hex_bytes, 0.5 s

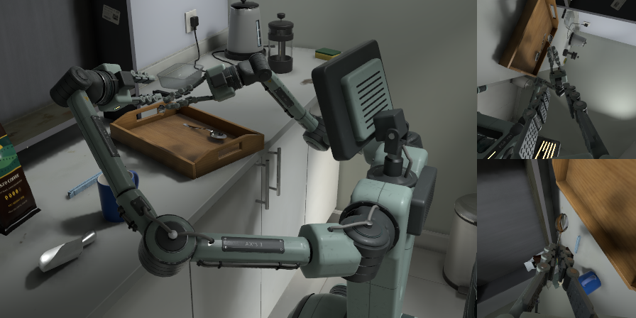R -180 504 1362, -94 33 -11, 34 82 -46, 6. L -201 399 1166, 43 31 85, -34 -82 47, 30. Camera 666, -1 44 90, 100 1 0

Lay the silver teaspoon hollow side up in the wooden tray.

81C8857176F99614C9F1E800801801800800800BCE
